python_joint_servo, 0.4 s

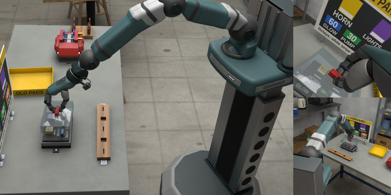R joints 10 60 70 8 14, 794 -100 123, 11 12 -99, 94 -35 6, 9, tips 16 36 124, 21 60 125, 4 59 125. Torso joints 741. Base. Camera 1096 1080 1206, -39 -66 -64, -89 45 7
arm.servo_j([0.167, 1.054, 1.219, 0.146, 0.236])
arm.gripper.move(0.009)
arm.move_thumb(0.016, 0.036, 0.124)
arm.move_index(0.021, 0.060, 0.125)
arm.move_middle(0.004, 0.059, 0.125)
torso.move(0.741)
base.move(0.000, 0.000, 0.000)

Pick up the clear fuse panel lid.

arm.servo_j([0.159, 1.072, 1.208, 0.134, 0.240])
arm.gripper.move(0.000)
arm.move_thumb(0.017, 0.050, 0.118)
arm.move_index(0.021, 0.050, 0.121)
arm.move_middle(0.004, 0.056, 0.123)
